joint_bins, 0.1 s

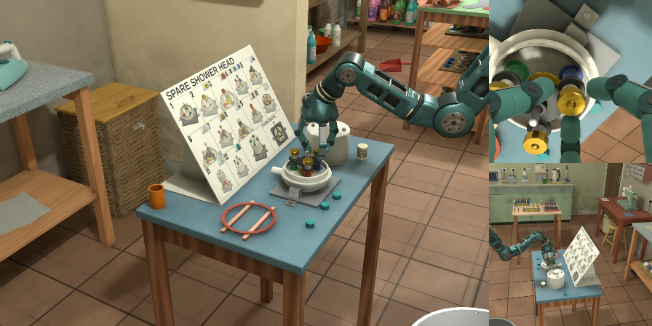R joints 3 21 98 -7 -80 -170, 547 -42 106, 0 0 -100, -97 25 0, 33, tips 0 -25 153, 22 12 152, -22 12 153. Torso joints 730. Base. Camera 480 1232 766, 18 -86 -48, -98 -19 -2

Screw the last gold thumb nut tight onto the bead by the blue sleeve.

128 128 128 128 128 128 44 128 133 128 125 127 128 132 126 128 128 128 128 128
